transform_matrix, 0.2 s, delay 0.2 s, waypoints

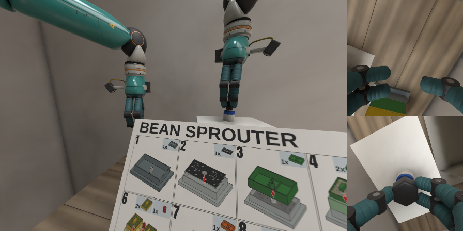R 519 -132 291, 0 0 -100, -87 48 0, 23, tips 0 -20 145, 12 20 146, -12 20 146. L 545 131 211, 0 0 -100, 99 14 0, 33, tips 0 26 129, 12 -24 131, -12 -24 131. Base. Camera 201 5 314, 98 5 -20, 5 -100 0
right matrix: -0.485 -0.875 -0.003 0.519 -0.875 0.485 0.003 -0.132 -0.001 0.004 -1.000 0.291; gripper: 0.023; thumb: 0.000 -0.020 0.145; index: 0.012 0.020 0.146; middle: -0.012 0.020 0.146
left matrix: -0.140 0.990 -0.002 0.545 0.990 0.140 0.000 0.131 0.000 -0.002 -1.000 0.211; gripper: 0.033; thumb: 0.000 0.026 0.129; index: 0.012 -0.024 0.131; middle: -0.012 -0.024 0.131
base: 0.000 0.000 0.000

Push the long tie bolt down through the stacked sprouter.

right matrix: -0.988 -0.152 0.002 0.519 -0.152 0.988 0.005 -0.134 -0.003 0.004 -1.000 0.291; gripper: 0.009; thumb: 0.000 0.002 0.135; index: 0.012 0.002 0.139; middle: -0.012 0.001 0.139
left matrix: -0.140 0.990 -0.001 0.545 0.990 0.140 0.000 0.130 0.000 -0.001 -1.000 0.213; index: 0.012 -0.024 0.130
